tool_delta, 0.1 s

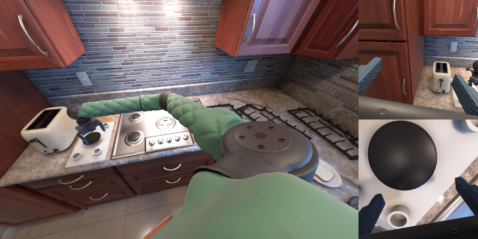R -552 631 501, -2 100 1, 49 0 87, 110. L -754 125 -154, -39 7 92, 90 26 36, 110. Base. Head -47 44. Camera 702, 1 69 72, 100 -1 0

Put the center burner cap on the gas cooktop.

R509486510500498498500 L500500500500500500500 B500500500
